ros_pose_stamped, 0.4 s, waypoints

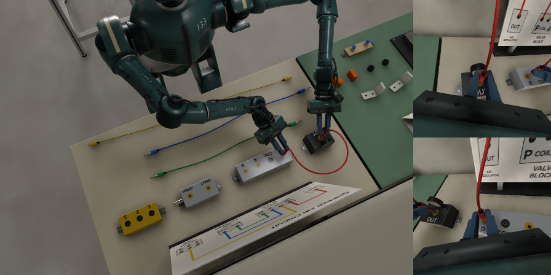R 534 203 95, 74 29 -61, 36 -93 -1, 16. L 530 371 100, 76 -26 -60, -32 -95 -1, 16. Base. Camera 816 -213 1267, -35 14 -93, 40 92 -1
right_pose: {position: {x: 0.5337, y: 0.2035, z: 0.0954}, orientation: {x: -0.883, y: -0.159, z: -0.433, w: 0.085}}
right_gripper: {position: 0.0157}
left_pose: {position: {x: 0.5301, y: 0.3707, z: 0.0995}, orientation: {x: 0.881, y: -0.149, z: 0.444, w: 0.071}}
left_gripper: {position: 0.0157}
base: {forward: 0.0000, left: 0.0000, turn_left: 0.000}

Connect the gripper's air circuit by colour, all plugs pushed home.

right_pose: {position: {x: 0.5339, y: 0.2032, z: 0.0928}, orientation: {x: -0.883, y: -0.159, z: -0.433, w: 0.084}}
right_gripper: {position: 0.0003}
left_pose: {position: {x: 0.5300, y: 0.3707, z: 0.0969}, orientation: {x: 0.882, y: -0.149, z: 0.442, w: 0.070}}
left_gripper: {position: 0.0011}
base: {forward: 0.0002, left: 0.0000, turn_left: 0.000}
